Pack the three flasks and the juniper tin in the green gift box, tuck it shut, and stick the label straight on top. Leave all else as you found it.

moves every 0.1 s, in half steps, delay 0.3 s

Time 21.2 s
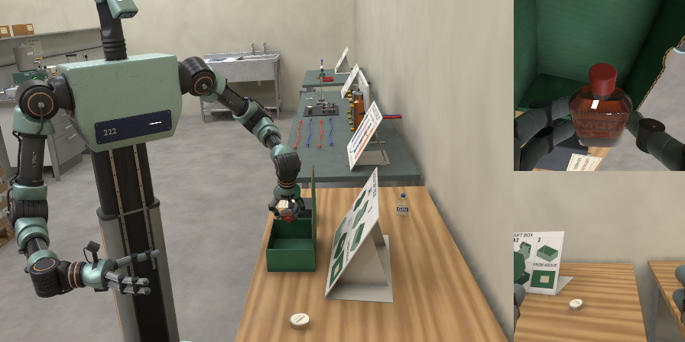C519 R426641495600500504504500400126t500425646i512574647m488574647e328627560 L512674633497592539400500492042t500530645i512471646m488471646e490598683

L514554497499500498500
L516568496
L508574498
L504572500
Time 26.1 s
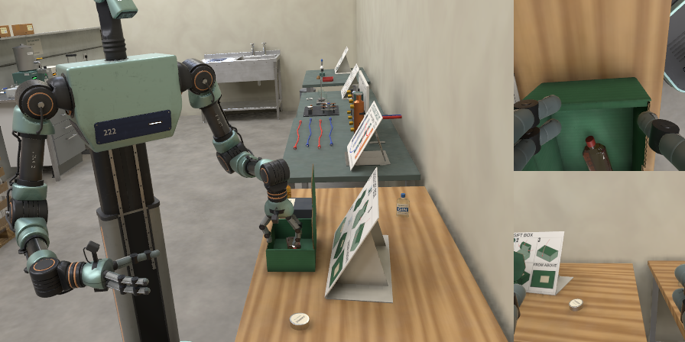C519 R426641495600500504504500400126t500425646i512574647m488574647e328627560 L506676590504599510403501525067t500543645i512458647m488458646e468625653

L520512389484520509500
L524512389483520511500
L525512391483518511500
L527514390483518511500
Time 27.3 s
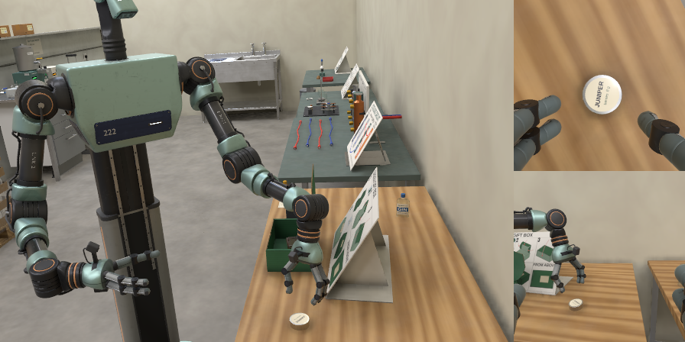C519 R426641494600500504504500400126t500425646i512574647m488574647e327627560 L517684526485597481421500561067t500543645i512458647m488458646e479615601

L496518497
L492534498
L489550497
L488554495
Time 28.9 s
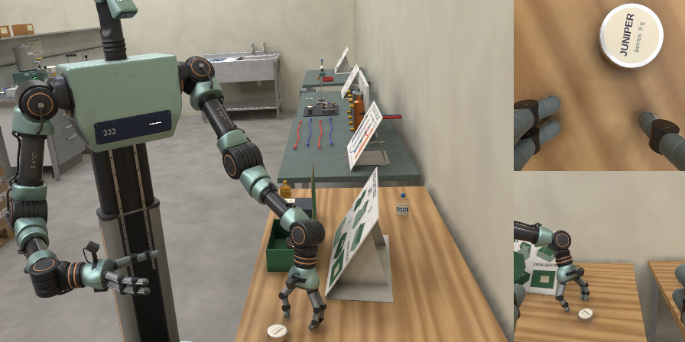C519 R426641495600500504504500400126t500425646i512574647m488574647e327627560 L514701523486597480420501560067t500543645i512458647m488458646e480609593

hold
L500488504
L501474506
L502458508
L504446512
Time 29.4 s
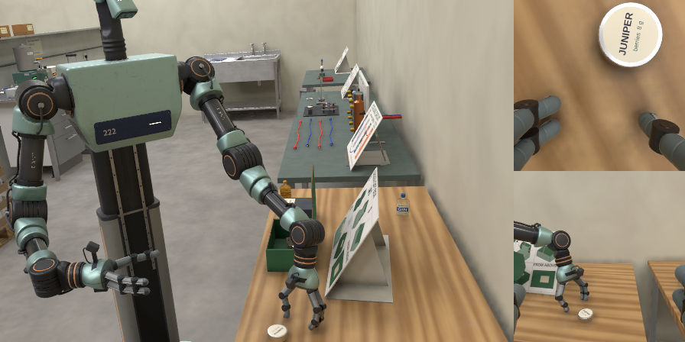C519 R426641495600500504504500400126t500425646i512574647m488574647e327627560 L514701523486597480420501560068t500543645i512458647m488458646e480610593

L503434510
L494432501
L464452476501500502500
L436482453
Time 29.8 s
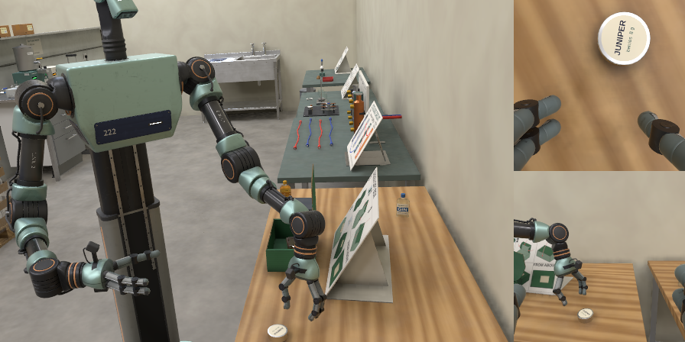C519 R426641495600500504504500400126t500425646i512574647m488574647e327627560 L515693525486597480420501560068t500543645i512458647m488458646e478614599

L437496450
L453500464
L475498484
L492498498
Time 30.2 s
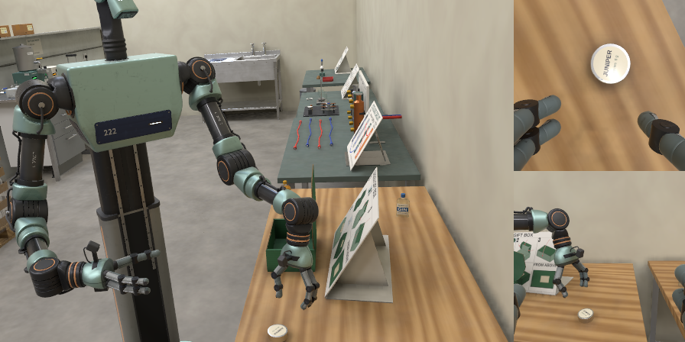C519 R426641495600500504504500400126t500425646i512574647m488574647e327627560 L510684522485597481420500560068t500543645i512458647m488458646e473616597

hold
hold
hold
hold
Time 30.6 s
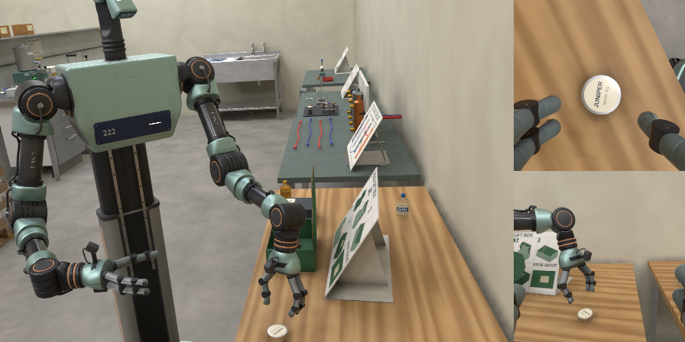C519 R426641494600500504504500400126t500425646i512574647m488574647e327627560 L501684515485597481420500560068t500543645i512458647m488458646e469615594

L501498502
L503498501
hold
hold
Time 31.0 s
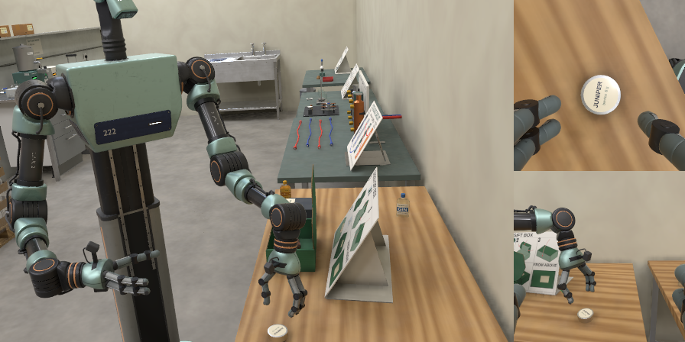C519 R426641494600500504504500400126t500425646i512574647m488574647e327627560 L501684515485597481420500560068t500543645i512458647m488458646e469615594

hold
L496510500
L493526499
L490542499
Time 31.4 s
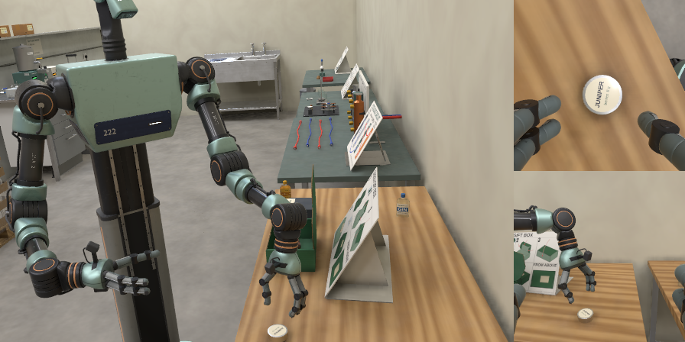C519 R426641495600500504504500400126t500425646i512574647m488574647e327627560 L502684515485597481420500560068t500543645i512458647m488458646e470615594

L489552497499500498500
L490552494
L493542495
L495530496
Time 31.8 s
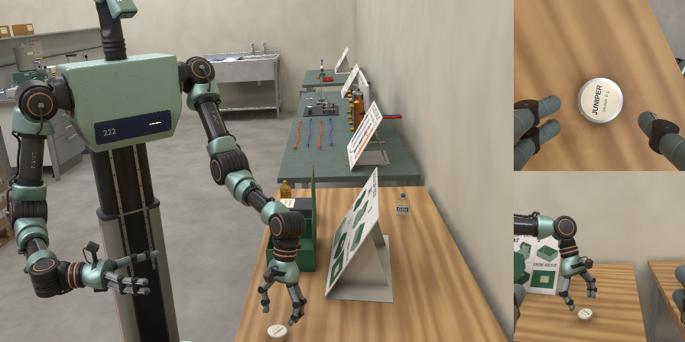C519 R426641495600500504504500400126t500425646i512574647m488574647e327627560 L500692514485597481420500560068t500543645i512458647m488458646e470614592

L496518497
L497508499
hold
hold
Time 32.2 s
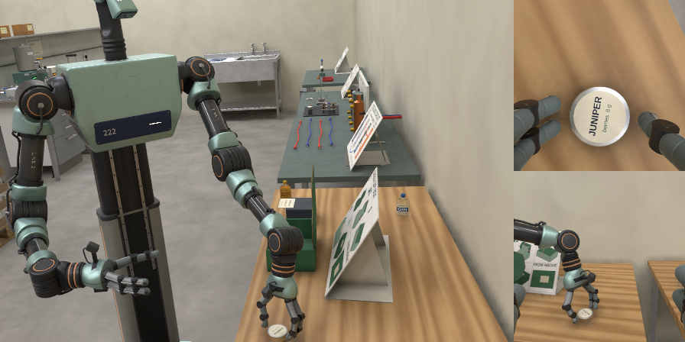C519 R426641494600500504504500400126t500425646i512574647m488574647e327627560 L499701512486597481420500560068t500543645i512458647m488458646e472609587

hold
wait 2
L497496506
hold
hold
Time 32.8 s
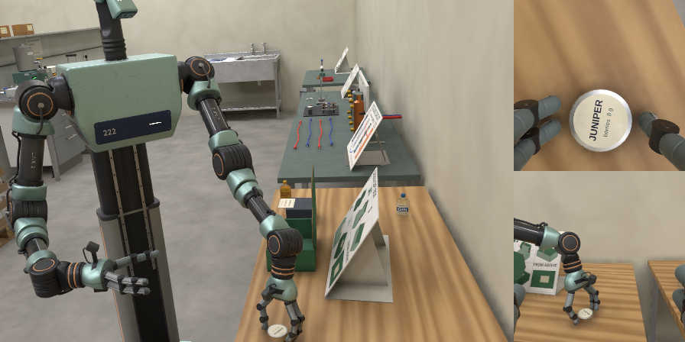C519 R426641495600500504504500400126t500425646i512574647m488574647e327627560 L499701512486597481420500560067t500543645i512458647m488458646e473607585

hold
Lt500491500i500508500m500508500
Lt500488500i500512500m500512500
Lt500488500i500512500m500512500
Lt500498500i500502499m500502500
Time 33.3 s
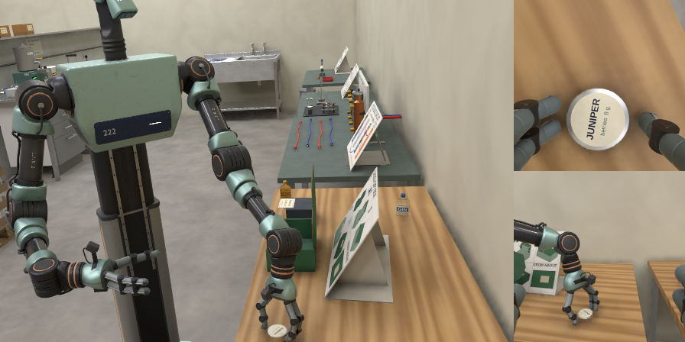C519 R426641495600500504504500400126t500425646i512574647m488574647e327627560 L498701513486597481420500560067t500543645i512458647m488458646e472608586

Lt500495499i500504499m500504499
Lt500491498i500506498m500506499
Lt500488498i500508499m500508499
Lt500489498i500509499m500509499
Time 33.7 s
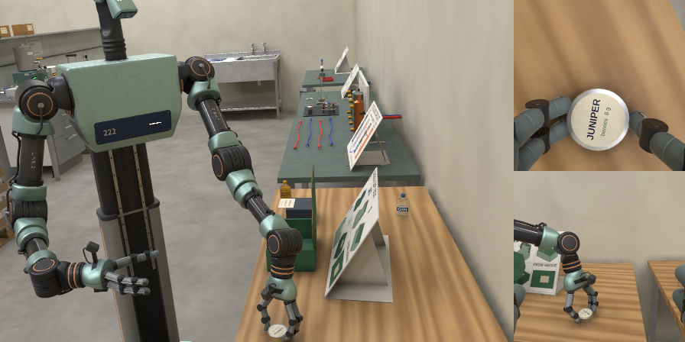C519 R426641494600500504504500400126t500425646i512574647m488574647e327627560 L498701512486597481420500560048t500533646i512468647m488467647e472608586

Lt500489498
Li500510498
L499490503m500509498
L499476503
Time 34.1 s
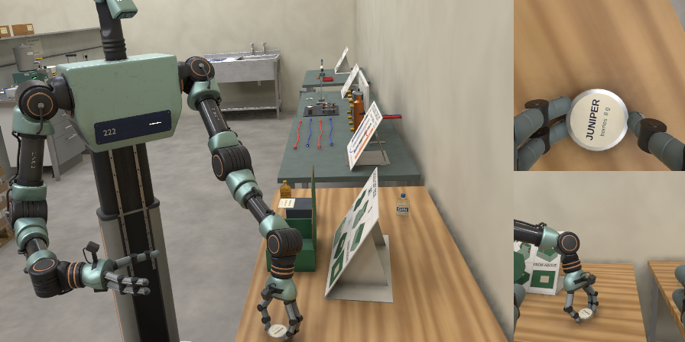C519 R426641494600500504504500400126t500425646i512574647m488574647e327627560 L498701512486597481420500560046t500531645i512468647m488468646e472608586

L501460515500508500500
L504448537498524501500
L507448564498540501500
L512454589497556499500
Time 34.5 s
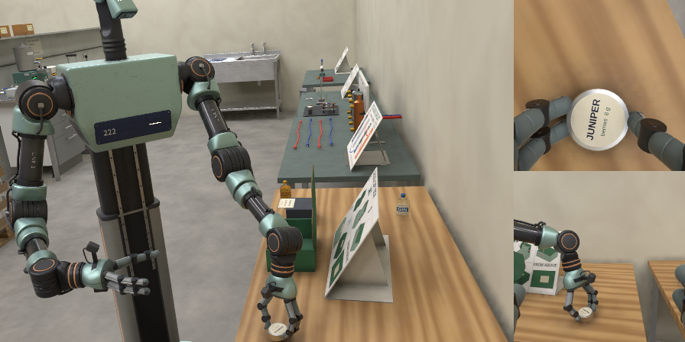C519 R426641494600500504504500400126t500425646i512574647m488574647e327627560 L499699512486597481420500560046t500532645i512469646m488468646e471610588

L513460604495566498500
L514466611495568498500
L512468611495568498500
L512470610495566498500
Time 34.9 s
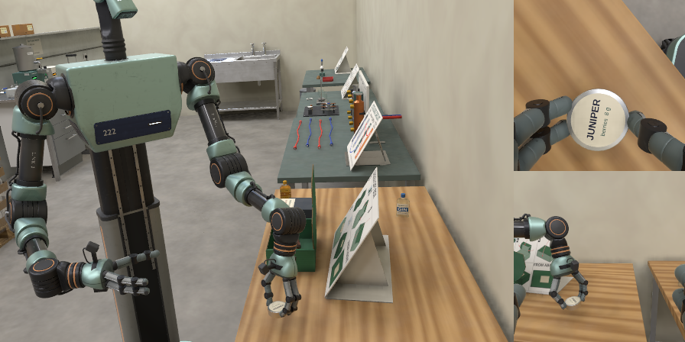C519 R426641495600500504504500400126t500425646i512574647m488574647e327627560 L500689525481597484440502580046t500532645i512469646m488468646e469619601

L512472611495564496500
L512474611495564496500
L512476610496564497500
L512478610498566496500
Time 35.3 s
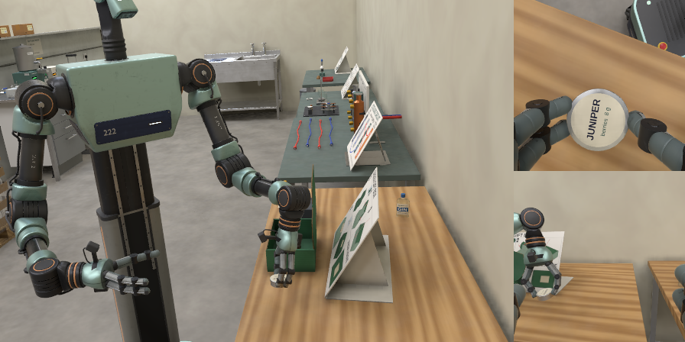C519 R426641495600500504504500400126t500425646i512574647m488574647e327627560 L503682549477597490486507599046t500532645i512469646m488468646e471625621

L512480610499566494500
L510484611499566494500
L510486611502566495500
L511488612502566495500
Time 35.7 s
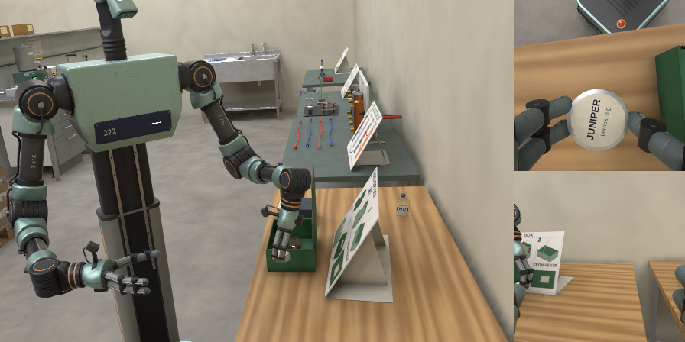C519 R426641495600500504504500400126t500425646i512574647m488574647e327627560 L505676573478597498535510593046t500532645i512469646m488468646e477624642

L510492611503568494500t500488497i500508499
L510496611505570493500
L509498609506570494500
L508498612510574497500
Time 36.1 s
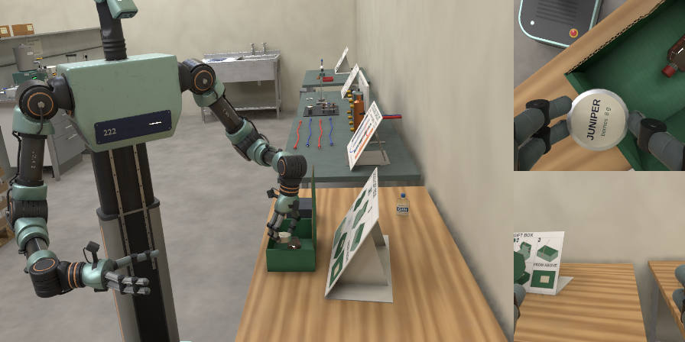C519 R426641495600500504504500400126t500425646i512574647m488574647e328627560 L508674598484598508576507564046t500532645i512469646m488468646e484614666

L506500599512568498500
L504502575511552499500
L502500546506534499500
L500498521
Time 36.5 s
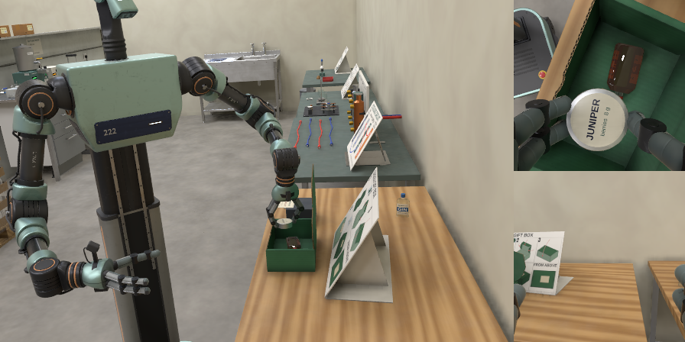C519 R426641495600500504504500400126t500425646i512574647m488574647e328627559 L510673622496598518599501516046t500531645i512468647m488468646e495591685

hold
L498498501
L498498501500500500500
hold
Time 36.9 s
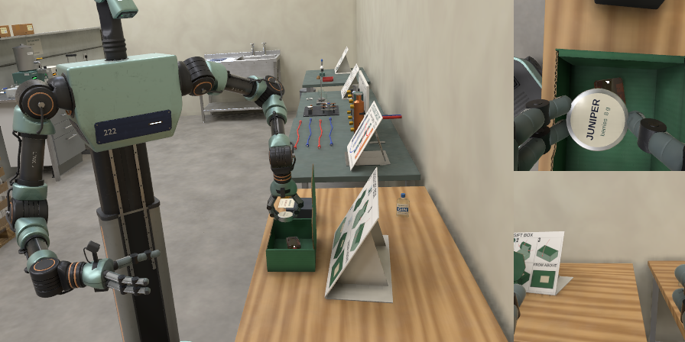C519 R426641495600500504504500400126t500425646i512574647m488574647e328627559 L511674633503597523599500488046t500531645i512468647m488468646e503575687

hold
hold
hold
hold
hold
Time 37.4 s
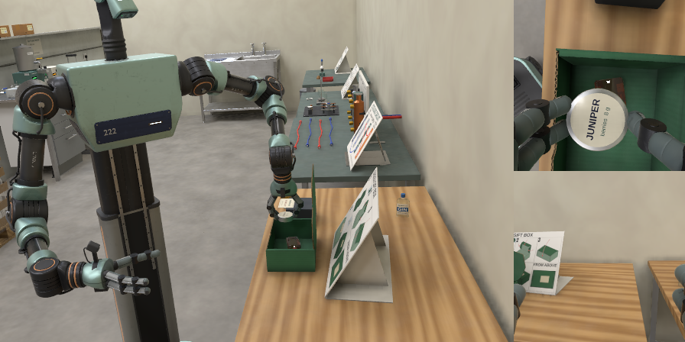C519 R426641495600500504504500400126t500425646i512574647m488574647e328627560 L511674633503597523599500488046t500531645i512468647m488468646e503575687

L505512502
L512528501
L515546503502500499500
L518558504
L513564502
L507560501
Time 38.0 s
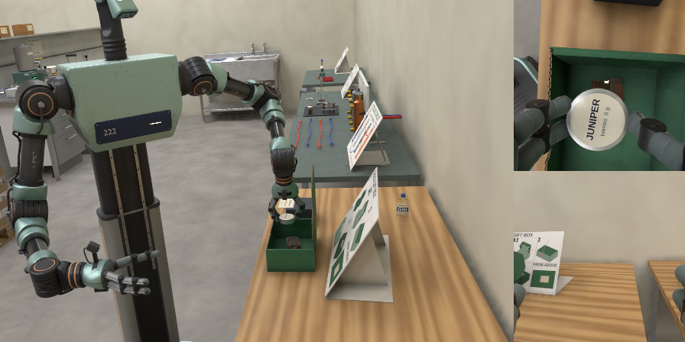C519 R426641495600500504504500400126t500425646i512574647m488574647e328627559 L513677633502597523599500488046t500531645i512468647m488468646e498582688

L503544501
L498530501
L498516501
L498508501
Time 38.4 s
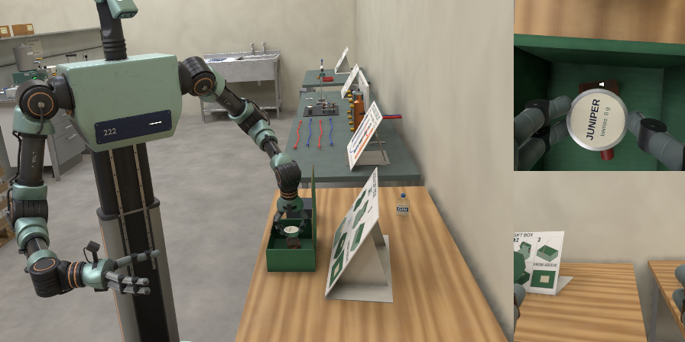C519 R426641495600500504504500400126t500425646i512574647m488574647e328627560 L516689634502597524599501488046t500531645i512468647m488468646e484601685

L498504501
L498500501
hold
hold
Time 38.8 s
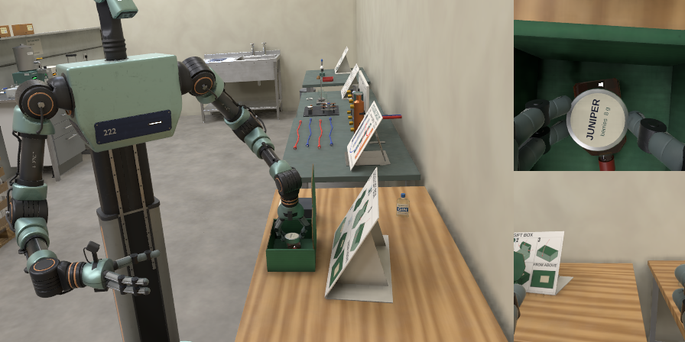C519 R426641495600500504504500400126t500425646i512574647m488574647e328627559 L516695634503597524599500488046t500531645i512468647m488468646e481605683

Lt500494499i500504499m500505499
Lt500501500i500501500m500501500
Lt500502500i500498500m500499500
Lt500503500i500497500m500497500
Lt500503500i500496500m500496500
Lt500507500i500493500m500493500
Lt500506500i500495500m500495500
hold
